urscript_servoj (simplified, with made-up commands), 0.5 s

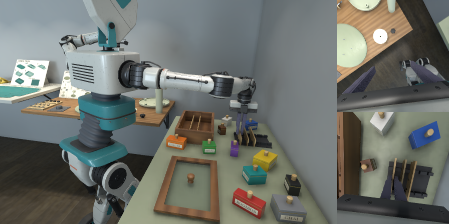R joints 81 67 -87 72 89 -84 -22, 485 -516 37, 0 0 -100, 44 -90 0, 10. L joints 141 66 -114 113 -63 104 -134, 359 320 276, 0 0 -100, 0 -100 0, 128. Torso joints 325. Camera -531 -839 480, 74 59 -32, 62 -78 2
right: servoj([1.4135, 1.1780, -1.5203, 1.2552, 1.5453, -1.4584, -0.3816])
right: rq_move(235)
left: servoj([2.4557, 1.1525, -1.9847, 1.9765, -1.0963, 1.8091, -2.3324])
left: rq_move(0)
set_torso([0.325])

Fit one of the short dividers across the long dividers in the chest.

right: servoj([1.4364, 1.1843, -1.5066, 1.2654, 1.5430, -1.4946, -0.3781])
right: rq_move(254)
